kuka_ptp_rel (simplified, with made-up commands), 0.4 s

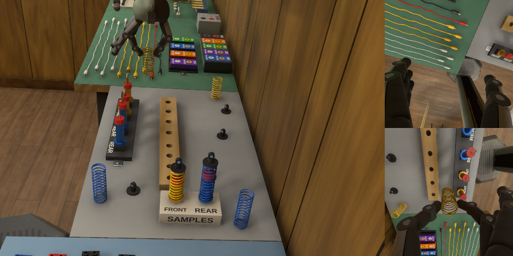R joints 117 13 -112 98 -71 26 1, 500 -29 1032, -4 0 -100, -99 12 4, 26, tips 0 -22 145, 23 88 140, 0 21 147, -23 90 139. L joints 140 49 -130 123 -74 26 -114, 445 276 1080, 0 0 -100, 0 -100 0, 126, tips 0 76 145, 23 -74 147, 0 -74 147, -23 -74 147. Torso joints 751. Base. Camera 312 -1001 1451, 27 79 -55, 96 -27 8

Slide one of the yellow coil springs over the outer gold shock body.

R: PTP_REL {A1 -2.76, A2 -6.22, A3 4.01, A4 2.33, A5 0.37, A6 -2.92, A7 9.49}
R: GRIP(10.8)
L: PTP_REL {A1 -0.05, A2 -0.14, A3 0.05, A4 -0.06, A5 0.02, A6 0.04, A7 0.08}
